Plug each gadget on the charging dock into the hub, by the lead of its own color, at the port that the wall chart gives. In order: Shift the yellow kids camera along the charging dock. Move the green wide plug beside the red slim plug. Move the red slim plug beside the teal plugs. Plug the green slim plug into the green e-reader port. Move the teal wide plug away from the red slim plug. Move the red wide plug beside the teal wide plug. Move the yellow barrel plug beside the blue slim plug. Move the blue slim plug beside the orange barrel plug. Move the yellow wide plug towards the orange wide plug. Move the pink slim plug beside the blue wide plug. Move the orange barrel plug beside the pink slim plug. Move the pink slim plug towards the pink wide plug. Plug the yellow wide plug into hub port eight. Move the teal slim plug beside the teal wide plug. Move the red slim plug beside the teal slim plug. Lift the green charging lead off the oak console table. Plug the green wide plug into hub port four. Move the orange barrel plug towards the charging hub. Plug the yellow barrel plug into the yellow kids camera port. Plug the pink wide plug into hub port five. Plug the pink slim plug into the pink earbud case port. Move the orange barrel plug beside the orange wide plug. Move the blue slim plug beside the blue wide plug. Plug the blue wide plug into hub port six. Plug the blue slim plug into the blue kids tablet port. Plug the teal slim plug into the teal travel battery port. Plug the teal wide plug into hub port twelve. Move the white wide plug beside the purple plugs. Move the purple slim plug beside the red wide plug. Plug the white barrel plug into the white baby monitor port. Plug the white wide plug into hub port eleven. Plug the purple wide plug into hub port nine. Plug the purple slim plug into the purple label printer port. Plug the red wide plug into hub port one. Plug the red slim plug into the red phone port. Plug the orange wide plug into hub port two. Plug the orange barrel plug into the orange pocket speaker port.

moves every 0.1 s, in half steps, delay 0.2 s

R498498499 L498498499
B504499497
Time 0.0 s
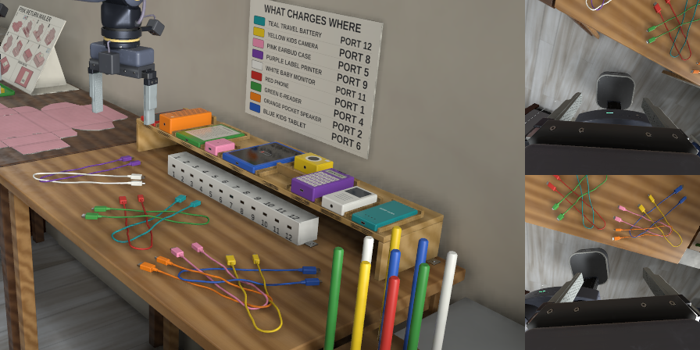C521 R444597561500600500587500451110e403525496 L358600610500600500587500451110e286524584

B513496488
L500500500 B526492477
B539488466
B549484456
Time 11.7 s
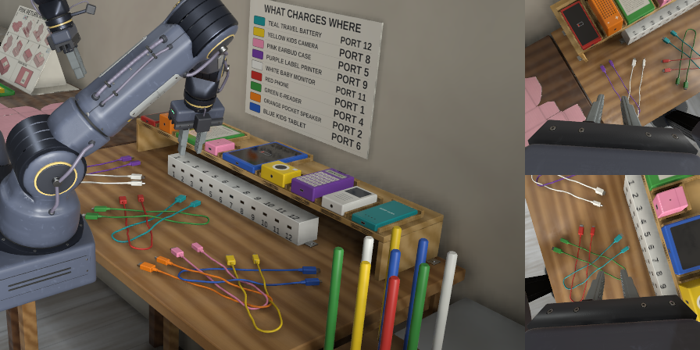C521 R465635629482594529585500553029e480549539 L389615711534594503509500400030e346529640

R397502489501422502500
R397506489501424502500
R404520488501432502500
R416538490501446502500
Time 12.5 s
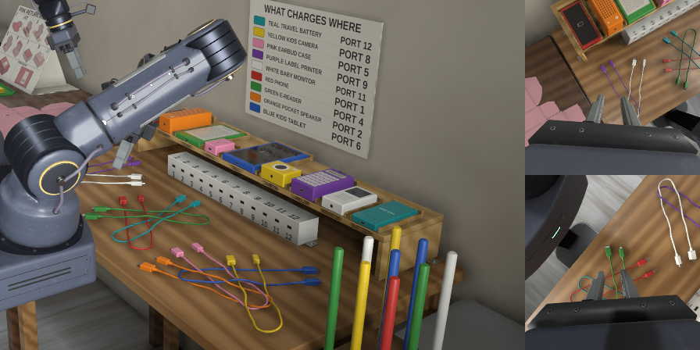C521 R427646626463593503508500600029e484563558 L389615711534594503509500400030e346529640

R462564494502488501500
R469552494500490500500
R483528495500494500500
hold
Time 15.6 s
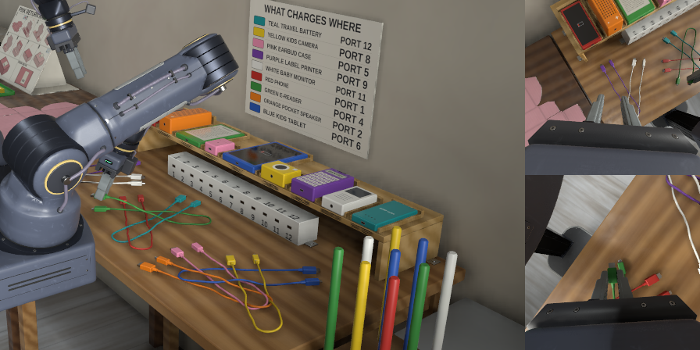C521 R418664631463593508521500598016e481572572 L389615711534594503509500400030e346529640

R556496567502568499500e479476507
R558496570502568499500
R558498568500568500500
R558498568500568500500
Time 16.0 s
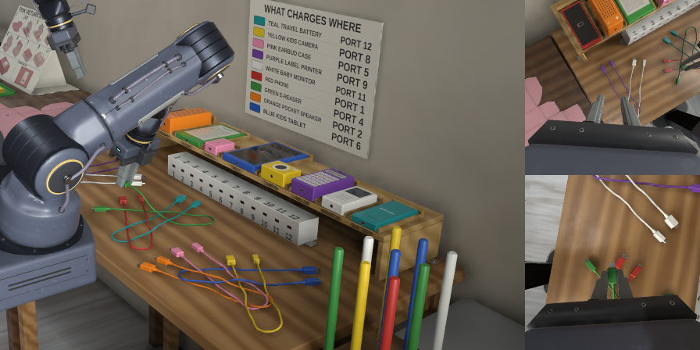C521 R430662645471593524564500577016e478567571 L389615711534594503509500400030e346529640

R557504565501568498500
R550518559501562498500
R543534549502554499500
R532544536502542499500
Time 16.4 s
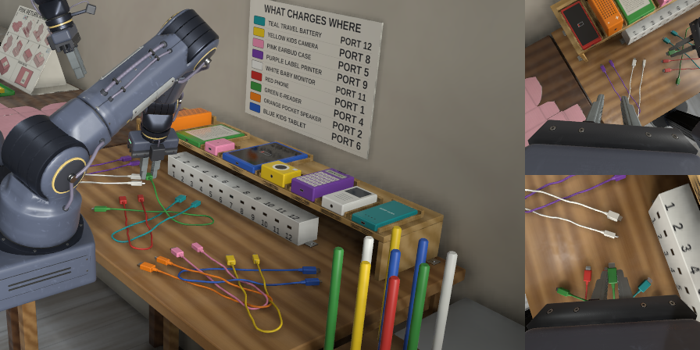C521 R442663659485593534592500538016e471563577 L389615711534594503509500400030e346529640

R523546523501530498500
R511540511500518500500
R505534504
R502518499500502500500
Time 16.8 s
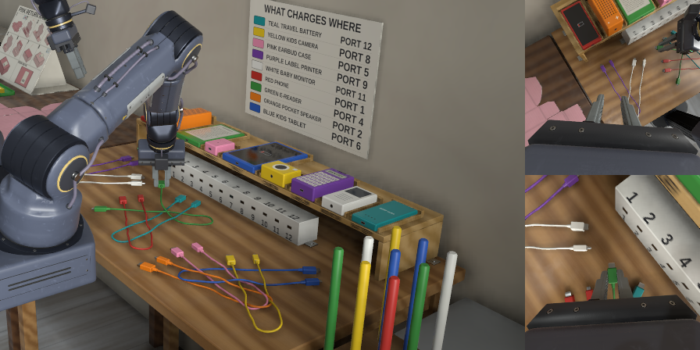C521 R448672666496593537599500511016e463565585 L389615711534594503509500400030e346529640

R501506498
hold
hold
R499498498500500500512
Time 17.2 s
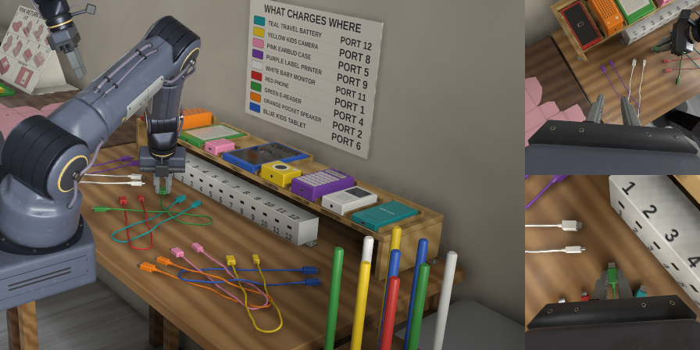C521 R448675667497593537600500509016e462568588 L389615711534594503509500400030e346529640

hold
hold
hold
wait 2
R501494496
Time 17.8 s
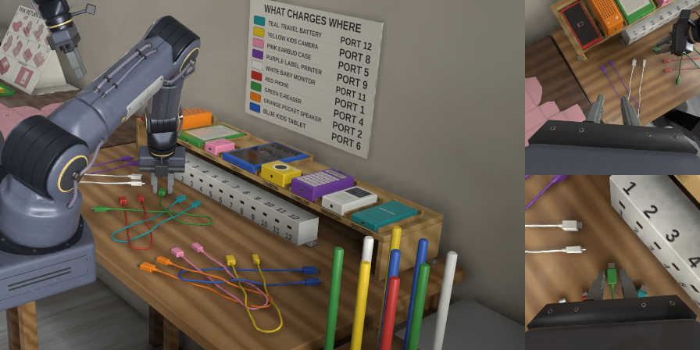C521 R448675667497593537600500509028e462568588 L389615711534594503509500400030e346529640

R501474496
R501448498
R499420498
R492408490498498499497
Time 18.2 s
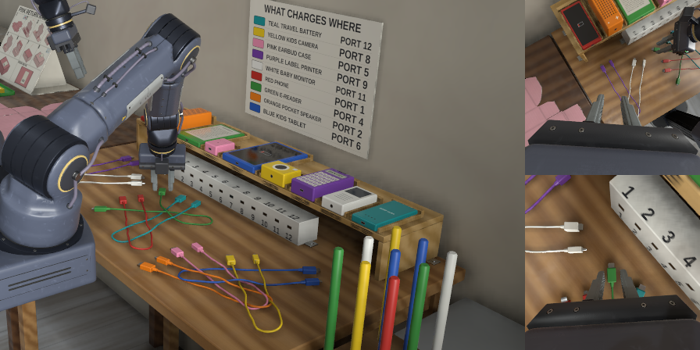C521 R448672667497593537600500509028e462567587 L389615711534594503509500400030e346529640

R476412465492490498500
R457434438486482498500
R447480428482478497500e500474477
R451520431482478497500
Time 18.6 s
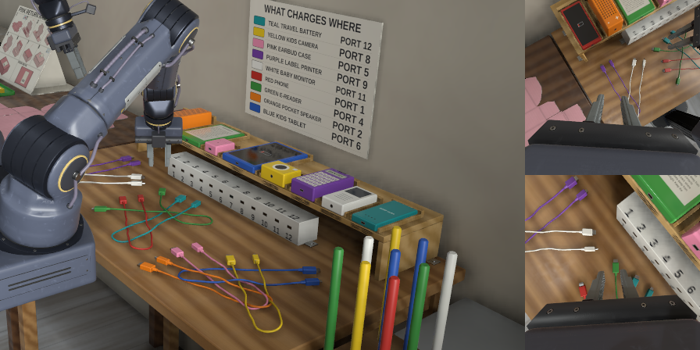C521 R445655662496594534599499514026e462557580 L389615711534594503509500400030e346529640

R467548454486484498500
R489552480492492498500
R497538495496496499500
hold
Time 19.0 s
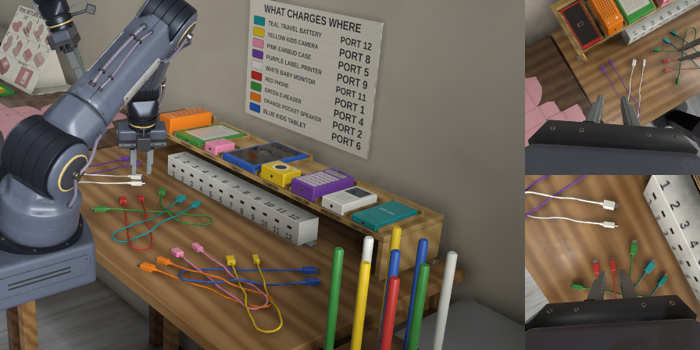C521 R437659651494597523596500526025e461554578 L389615711534594503509500400030e346529640

hold
hold
hold
R499520502500502500500
R500542506
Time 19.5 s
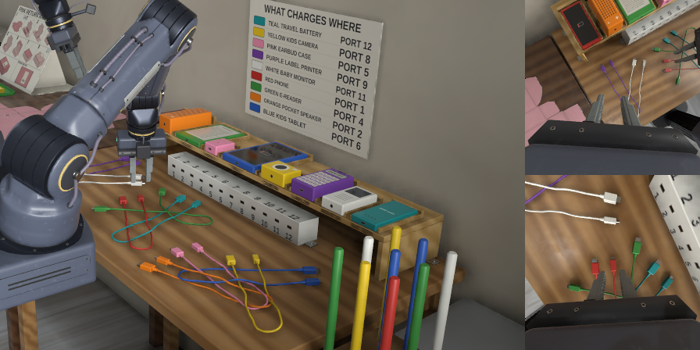C521 R437663651494597522596500528025e461556581 L389614711534594503509500400030e346529640

R498550506500502500500
R500546506
R498538506
R499532504
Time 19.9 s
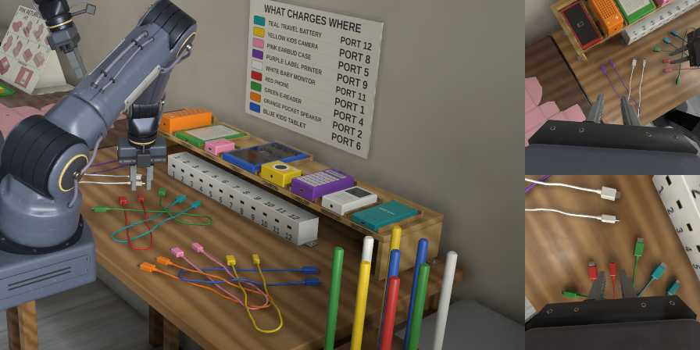C521 R437670653494597522596500526025e460560584 L389615711534594503509500400030e346529640

R499518502
hold
hold
R499498498500502500475
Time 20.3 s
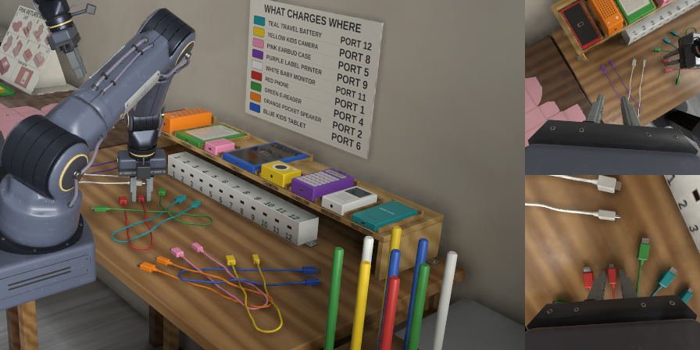C521 R437676654494597522597500526025e459565588 L389615711534594503509500400030e346529640

hold
hold
hold
hold
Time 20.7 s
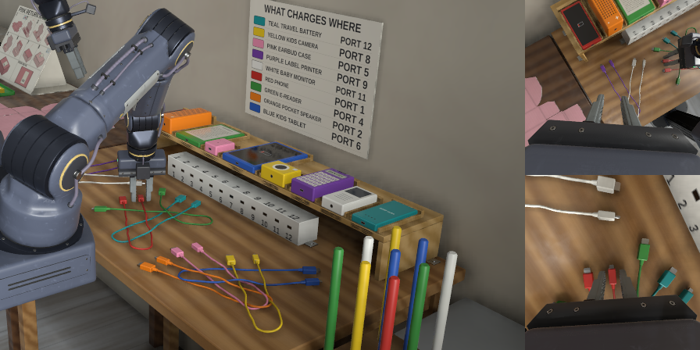C521 R436676654494597522597500525025e459565588 L389615711534594503509500400030e346529640

hold
hold
hold
R505480495500504500500
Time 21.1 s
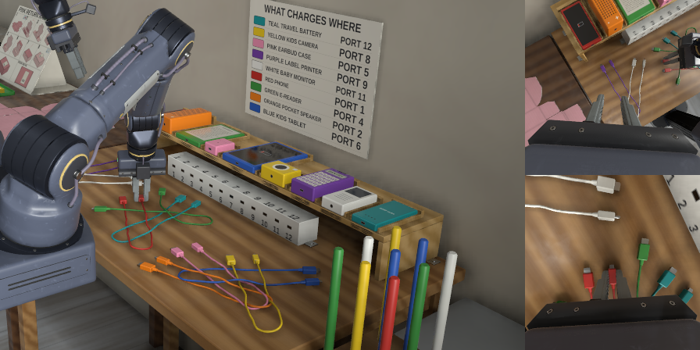C521 R436676654494597522597500525012e459565588 L389615711534594503509500400030e346529640

R512460493500512500500
R528448489502526501500
R542450482500540500500
R560464477500552500500
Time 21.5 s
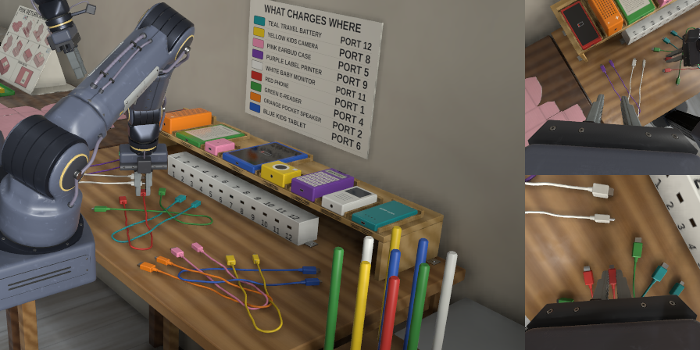C521 R438671653496597522598500519012e459562586 L389615711534594503509500400030e346529640

R569486475500560500500
R571504474500562500500
R566514477500558500500e496498501
R549526480500542500500
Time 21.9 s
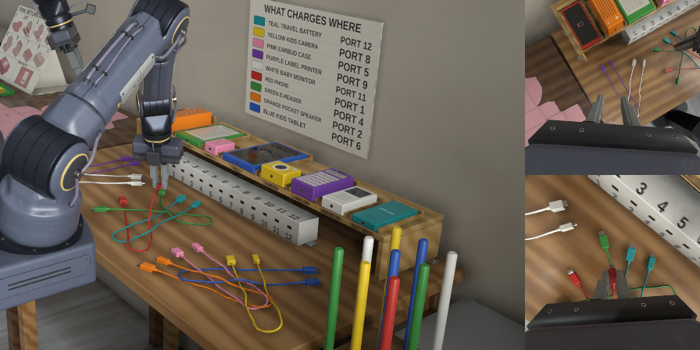C521 R451666649504597522598500481012e457554581 L389615711534594503509500400030e346529640

R531538486500526500500
R517540492501514498500
R507532496501506498500
R501518498
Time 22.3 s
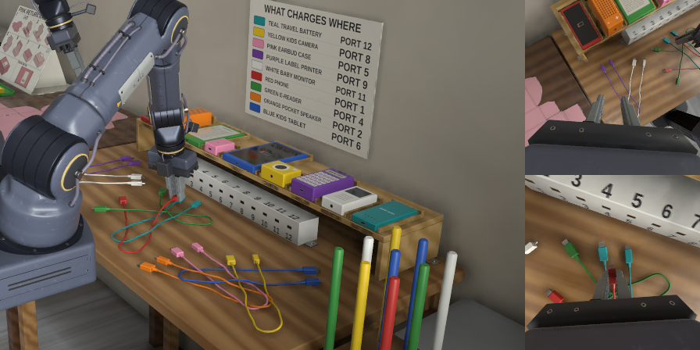C521 R460672646510597520589500455012e457555582 L389615711534594503509500400030e346529640

R501506498500500500500
hold
hold
R501500498500500500512
hold
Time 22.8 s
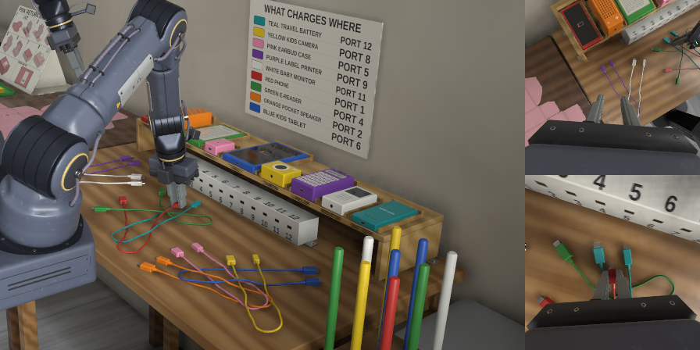C521 R461676646511597520588500453012e456557585 L389614711534594503509500400030e346529640

hold
hold
R499496498
R499478498
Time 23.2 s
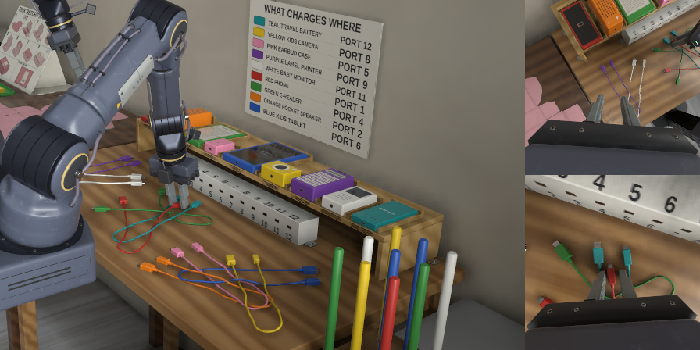C521 R461676646511597520588500453024e456557585 L389615711534594503509500400030e346529640

R499454498
R499428496
R497412497500496500500
R486410496502480499500
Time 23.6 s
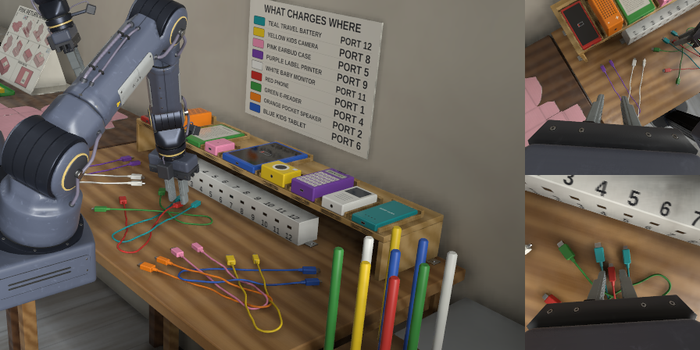C521 R461671646511597520588500453024e456555583 L389615711534594503509500400030e346529640

R472426490502464499500
R458454487504446499500
R448480486504432499500
R445498483504426501500
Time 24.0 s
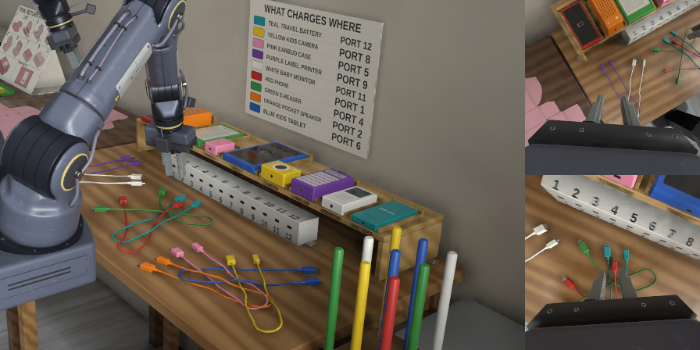C521 R458654645509597522594500465024e457546573 L389615711534594503509500400030e346529640

R442500484506424502500
R442498484506426502500
R443498482506424502500e549532486
R445498483505426504500
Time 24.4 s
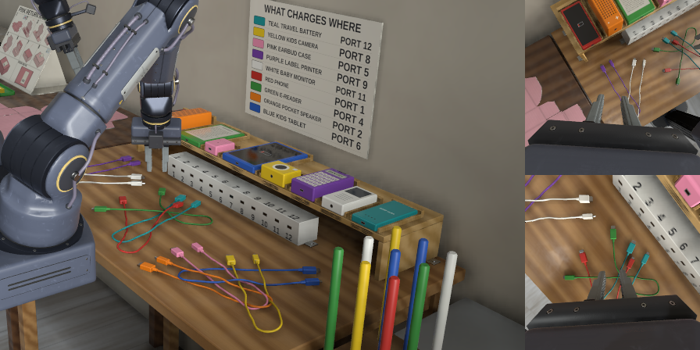C521 R447652642496596527599500516024e463546567 L389615711534594503509500400030e346529640

R444500485505426505500
R442500484505426505500
R442500484505424505500
R443500482503424505500
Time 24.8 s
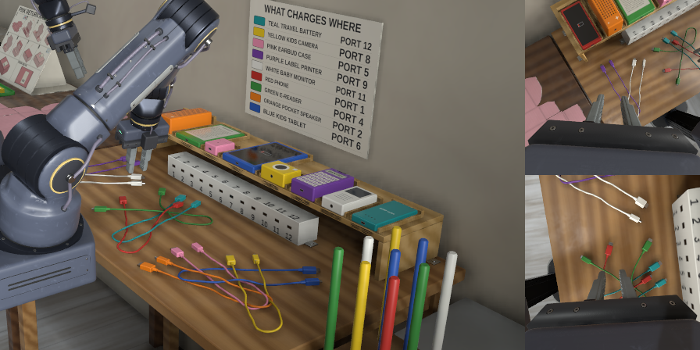C521 R435652640480595524576500565024e472553565 L389614711534594503509500400030e346529640

R444504485503426505500
R456520486503434505500
R472538490501444504500
R485548494499458504500
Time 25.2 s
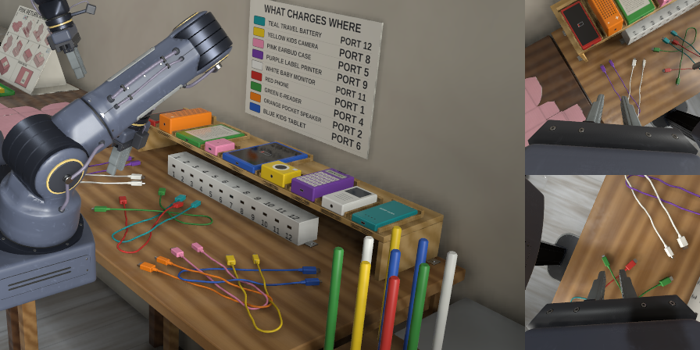C521 R423652637467594511531500595024e478563569 L389615711534594503509500400030e346529640

R493548496501470502500
R499532496502484501500
R501512496
R501500498500500500500
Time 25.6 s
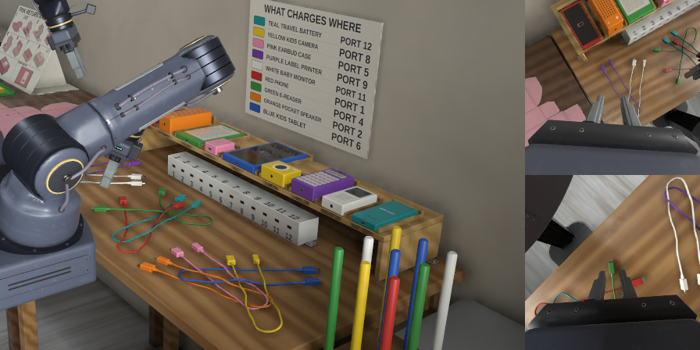C521 R418661636462593499499500600024e479574576 L389615711534594503509500400030e346529640

hold
R499502498
R497520497500502500500
R493540496500504500500
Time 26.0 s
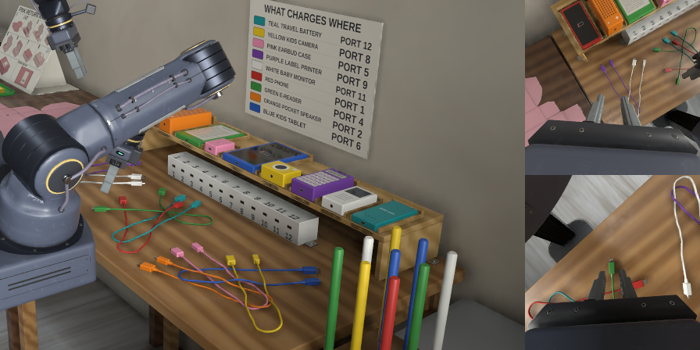C521 R419663636462593499496500600024e479576576 L389615711534594503509500400030e346529640

R491546495500504500500e501528513
R489540495500504500500e501526511
R489536495
R490530497
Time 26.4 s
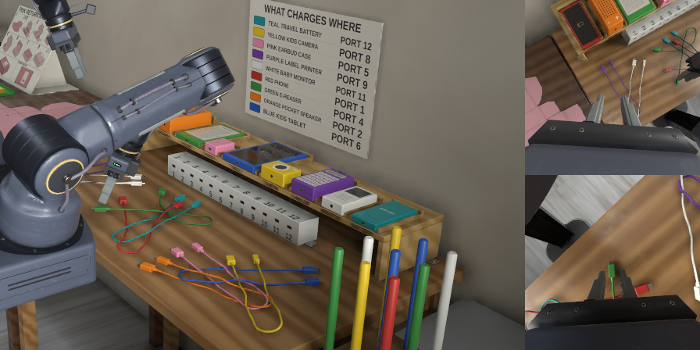C521 R417671635462593499498500600024e479579579 L389615711534594503509500400030e346529640

R492518498
hold
hold
R501498498502500501475
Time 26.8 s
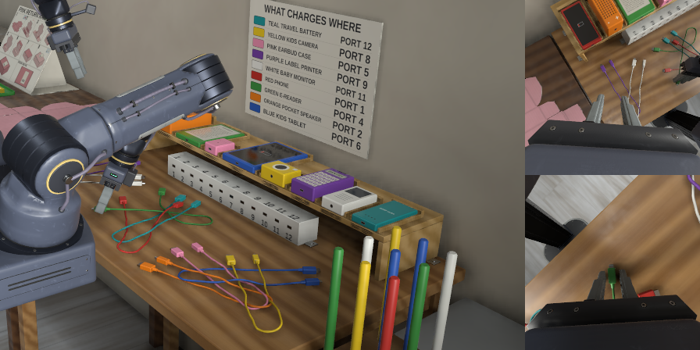C521 R415676635462593499499500600024e478583581 L389615711534594503509500400030e346529640

hold
hold
hold
hold
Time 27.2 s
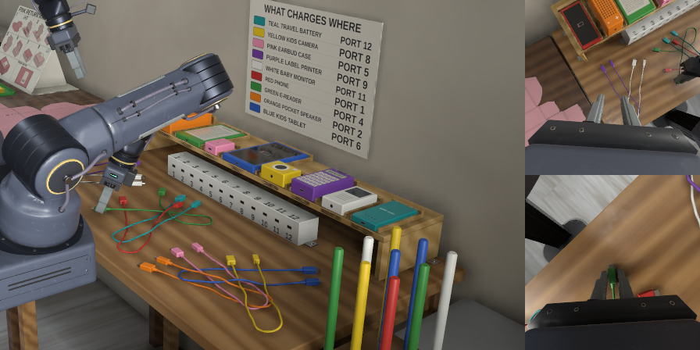C521 R415676635462592500499500600013e479583581 L389615711534594503509500400030e346529640

hold
hold
hold
R481492509500508500500
R460482524500518500500
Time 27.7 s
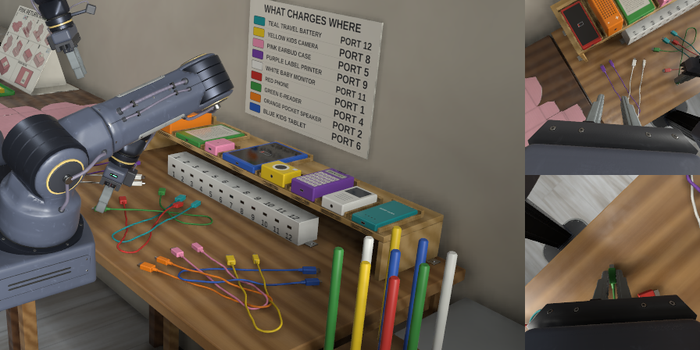C521 R415676635462592500499500600012e479583581 L389615711534594503509500400030e346529640

R441474536500526500500
R433470542500530500500
R430468545500532500500
R429468549502534501500
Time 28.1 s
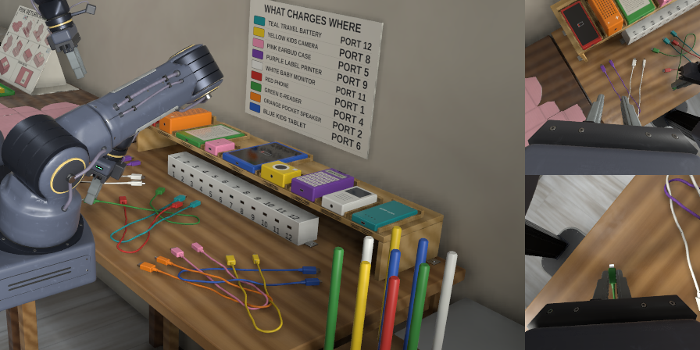C521 R406672641462592505513500599012e473580585 L389615711534594503509500400030e346529640

R430468560502540501500
R431468572502546501500
R432470583500552500500e409482537
R430470591502558501500
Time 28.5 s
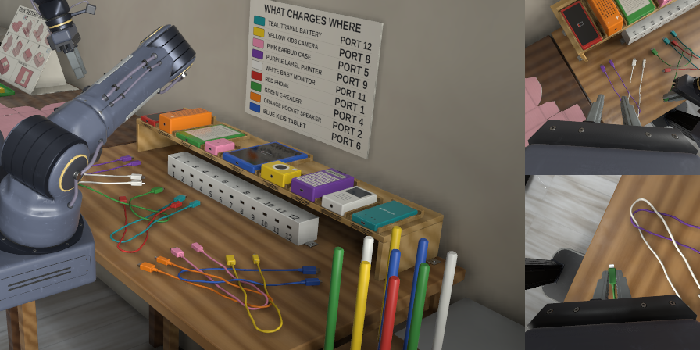C521 R392666653465592515539500592012e459573593 L389615711534594503509500400030e346529640

R434470592502558501500
R438466591502560501500
R465458582502562501500
R497446572502566501500
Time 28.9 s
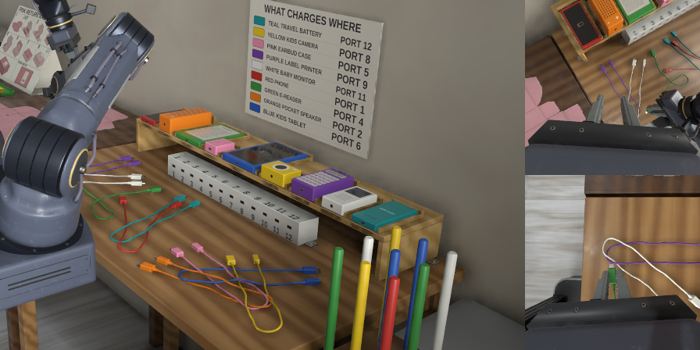C521 R378660672473592527572500569012e438569600 L389615711534594503509500400030e346529640

R544436551502566501500
R577430529502562501500
R596426520502560501500
R598430514501558498500
